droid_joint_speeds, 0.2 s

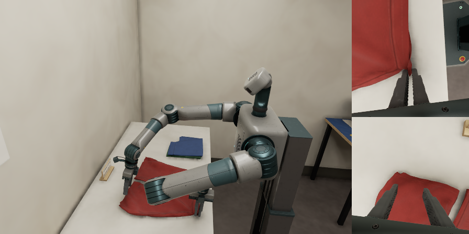R joints 85 7 -110 71 -98 65 -111, 714 5 899, 17 0 -98, -2 -100 0, 60. L joints 75 14 -128 135 -134 77 43, 302 65 822, 7 0 -100, -100 0 -7, 10. Torso joints 808. Base. Camera 347 1053 1869, 8 -90 -42, -99 -10 3

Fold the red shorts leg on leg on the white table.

[-0.06, -0.23, 0.00, -0.23, -0.05, -0.02, 0.02, 0.53, 0.00, 0.00, 0.00, 0.00, 0.00, 0.00, 0.00, 0.95, 0.000, 0.000, 0.000, 0.00]
